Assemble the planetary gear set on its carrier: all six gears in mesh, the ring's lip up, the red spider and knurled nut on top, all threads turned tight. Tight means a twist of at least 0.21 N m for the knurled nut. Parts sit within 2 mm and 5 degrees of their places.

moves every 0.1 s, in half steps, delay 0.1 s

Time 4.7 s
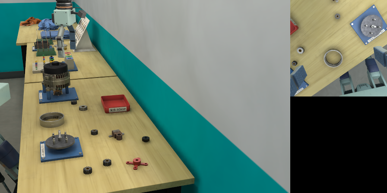C520 R418584616500600501488501401138e332502610

hold
R500502508
R501506520
R502524540500498500500
R503546558500498500460
R502568570500496500460
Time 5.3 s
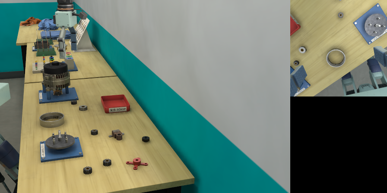C520 R419590624499600501489500401137e334503611

R502580568500496500460
R500586568500494500460
R500586568500494498460
R500586570500494498460
R500586570502494498470
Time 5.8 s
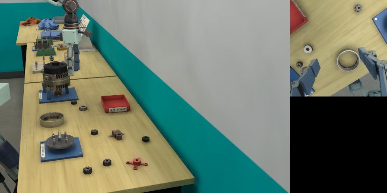C520 R419613643499600499494499400073e344506618

R502584570502494498500
R500582570
R502582572500496500500
R502584572500494500500
R500586570502494498500
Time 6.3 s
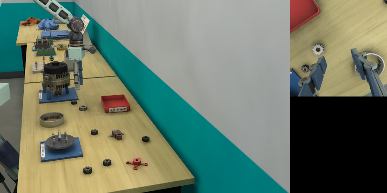C520 R420636663499600499498499400058e358514630

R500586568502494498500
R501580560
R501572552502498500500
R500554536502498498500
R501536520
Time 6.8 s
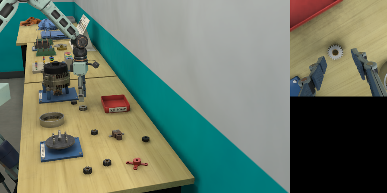C520 R420656678499600499502499400058e369525642

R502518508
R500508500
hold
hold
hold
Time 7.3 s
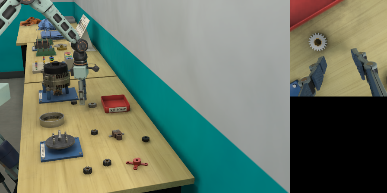C520 R420659678500600500502500400058e370526643

hold
hold
R504486504500498500500
R509474511500496500500
R528472530500488500500
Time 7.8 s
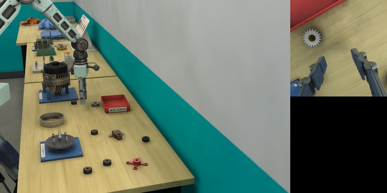C520 R421656680500600500503500400058e369525643

R548480549500480502500
R557502555500476502500
R554520549500478500500
R532526530500484498500
R515522513500492498500
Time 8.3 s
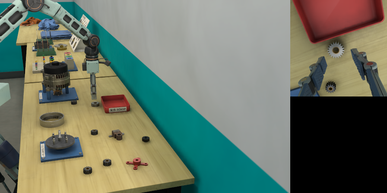C520 R433656691499600500521500402058e376534647

R504512504
R502504502
hold
hold
R498516500500488500500
R496530500500476500500
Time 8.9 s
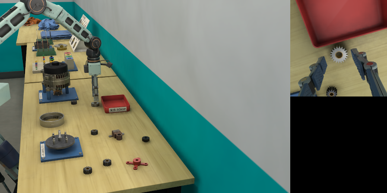C520 R434659692500600500523500403058e378537648

R496538498500478500500
R498534498500486500500
R498526500500492500500
R500518502
R500508500
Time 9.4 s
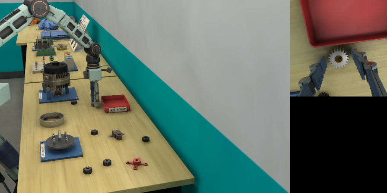C520 R433667692500600500537500407058e381541649

hold
R500500500500500500472
hold
R500500500
hold
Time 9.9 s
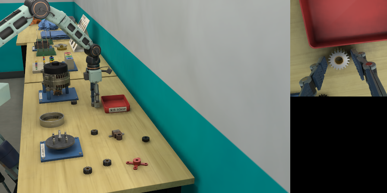C520 R433668692500600500538500407045e381542649

hold
hold
hold
hold
R498488494
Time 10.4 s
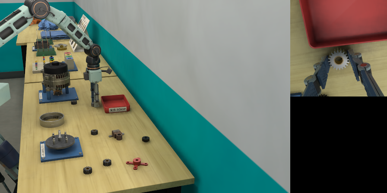C520 R433668692500600500538500407042e381542649

R497476484500502500500
R494464460
R491460435500502500500
R489462413500504500500
R483468403500504502500
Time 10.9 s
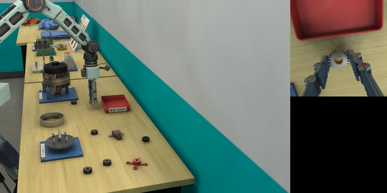C520 R431660679501600500536500407042e377531640

R483472399500504502500
R483474397498506502500
R483476399498506502500
R481476397498506502500
R481476399500506500500
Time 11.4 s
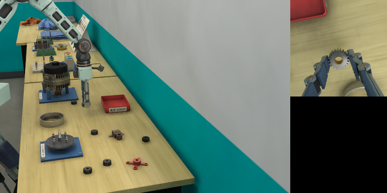C520 R427653651500600500531500405042e371520625

R483478397500506500500
R483478397498506502500
R483478397498506502500
R483480397498506502500
R483482399500506500500
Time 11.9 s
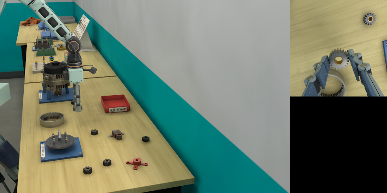C520 R422647623500600500526500403042e363513612

R483484399498506500500
R483484397498506500500
R485486395
R485488397500504502500
R485490395498506502500
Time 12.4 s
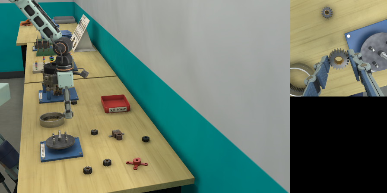C520 R417643594500600501521501402042e357510602

R485492399
R487496411498504500500
R490500425
R493506450
R495508472
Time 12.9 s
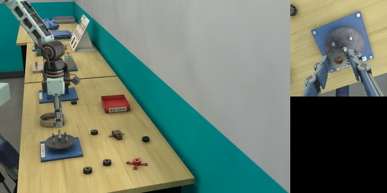C520 R414643573500600500518500402042e356511595

R499506490
hold
hold
hold
R504502498
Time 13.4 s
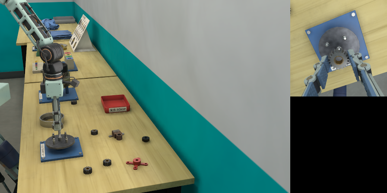C520 R414644571500600500518500402042e357511594

R506504496
R506506498
R504508500
R502516500
R500526500
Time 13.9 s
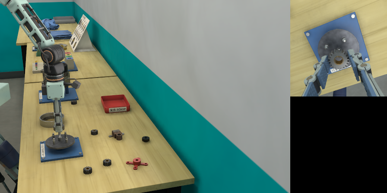C520 R415646571500600500518500402042e359512593

R500530500
R500528500
R500524500
R500520500
R498520500
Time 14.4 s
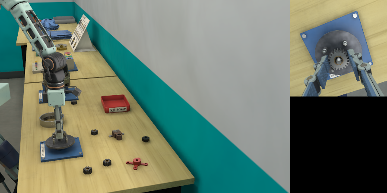C520 R415654571500600500518500402042e364515591

R500518500
R500516500
R500510500
R500504500
hold
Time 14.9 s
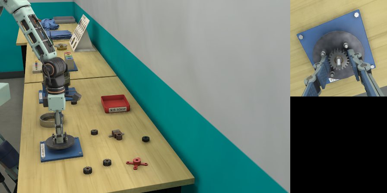C520 R415657571500600500518500402042e366517590

hold
R500500500500500500511
hold
hold
hold
hold
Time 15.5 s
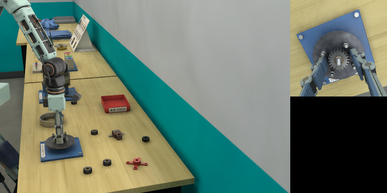C520 R415657571500600500518500402053e366517590

hold
R500486500
R500470500
R502444502500502500500
R506426506502504500500
R519428521502508500500
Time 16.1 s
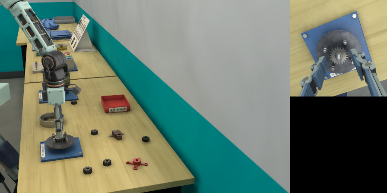C520 R416646571500600500517500401053e359512593

R532452536500512500493
R547484559500516502500
R554508575500520500500
R558530583500522500500e550524537
R556540583500522500500
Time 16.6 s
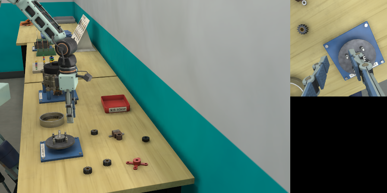C520 R428642588500600500501500400046e364514601

R558546579500522498500
R558548573502520498500
R551548563502518498500
R540546548500514498500
R520536529500508498500
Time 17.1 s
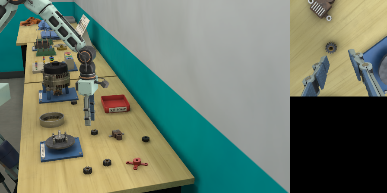C520 R441654605499600500484500401046e377523608

R509526515
R504512504
hold
hold
hold
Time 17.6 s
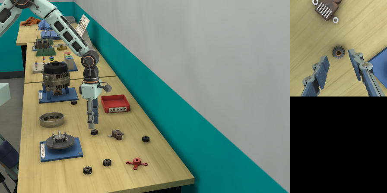C520 R443659608500600500482500402046e381527611

R502514498500490500500
R504528498500480500500
R504538498500482500500
R502536500500488500500
R500526502500492500500
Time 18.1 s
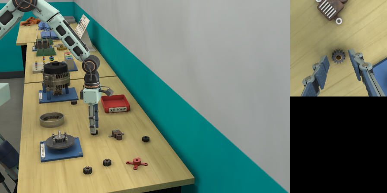C520 R444666608500600500494500400046e385531609

R500516500
hold
hold
R500500500500500500471
hold
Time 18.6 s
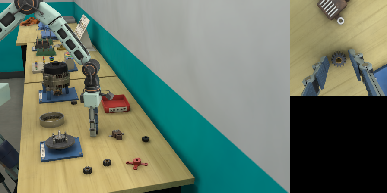C520 R444668608500600500495500400044e386532609

hold
hold
hold
hold
hold
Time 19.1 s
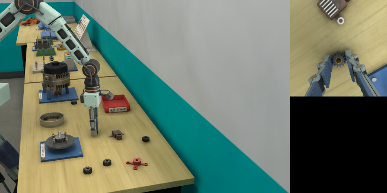C520 R444668608500600500496500400030e386532609

hold
R498488498500502500500
R496474492500504500500
R487456475500510500500
R476446455500516500500
R467440436500524500500
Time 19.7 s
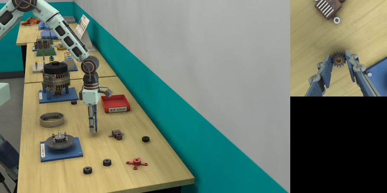C520 R442661604500600500490500400030e380526607

R462442426500530500500
R460446420500532502500
R460450418500534502500
R460464414500532502500
R458480414500530500500
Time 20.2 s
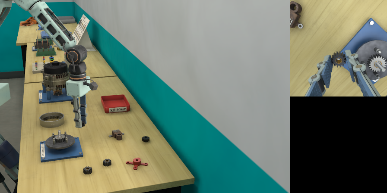C520 R432646583500600500462500407030e369517600

R462498424500524500500
R465510440500518502500
R478518463498510502500
R489516481498504500500
R494510494
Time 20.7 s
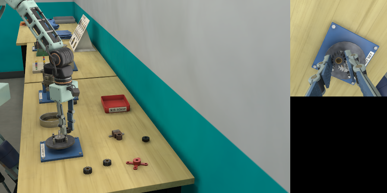C520 R424647567500600501447501415030e367516596

hold
R500500500
hold
hold
R500506500
R502512502
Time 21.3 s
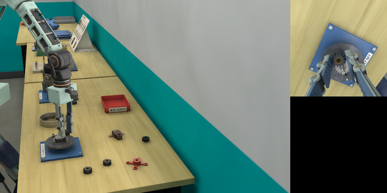C520 R423649566500600500447500415030e367517595

R502516502
R500516500
R500516500
R500516500
R500520500
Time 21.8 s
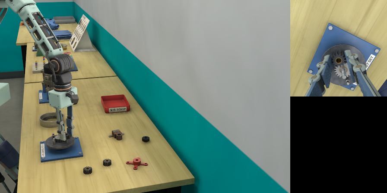C520 R423653567500600500447500415030e370519594

R500520500
R500516500
R500510500
R500506500
hold
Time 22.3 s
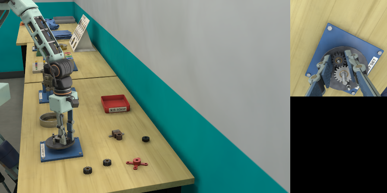C520 R423657567500600500447500415030e372521593

hold
R500500500500502500511
hold
R500500500500500500500
hold
hold
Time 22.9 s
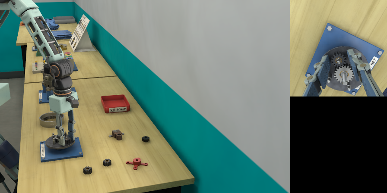C520 R423657567500600500446500416041e372521593

hold
R500486500
R500468500
R504452496
R511446487
R528460461
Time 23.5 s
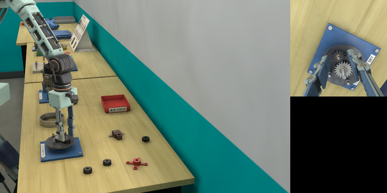C520 R424650566500600500446500416041e368517595

R543482436500500502505
R554506417
R559520411500498500500
R561530409
R561534411
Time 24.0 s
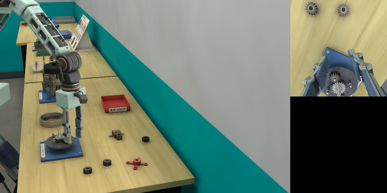C520 R435648549499600500447500415046e376525587

R552538425498498498500
R541540438
R526534463
R513524483
R504512496
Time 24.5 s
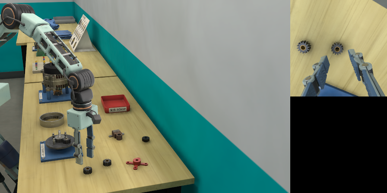C520 R447658530499600500448500415046e387543574

R502504498
hold
R500500500500500500500
hold
R502502502500502500500
R504514502500514500500
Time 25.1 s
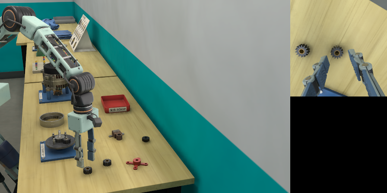C520 R448659530500600500447500415046e387544574

R508526500500524500500
R506534500500522500500
R502536500500516500500
R500528500500510500500
R500516500
